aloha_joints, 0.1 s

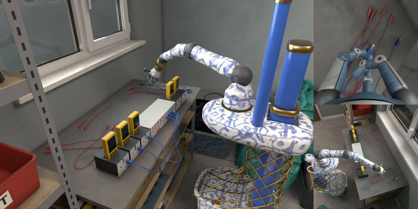R joints 20 71 -15 46 44 43 24, 757 -254 835, 50 7 -86, 26 -96 7, 12, tips 0 -6 143, -18 -10 95, -5 15 147. Torso joints 528. Base. Camera -61 1134 1501, 42 -78 -47, -89 -46 -4
[0.347, 1.246, -0.258, 0.810, 0.773, 0.754, 0.427, 0.09, 0.000, -0.006, 0.143, -0.018, -0.010, 0.095, -0.005, 0.015, 0.147, 0.528, 0.000, 0.000, 0.000]

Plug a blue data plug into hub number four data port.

[0.346, 1.241, -0.257, 0.817, 0.774, 0.752, 0.425, 0.09, 0.000, 0.013, 0.130, -0.018, -0.010, 0.095, 0.005, -0.010, 0.136, 0.528, 0.001, -0.001, 0.000]
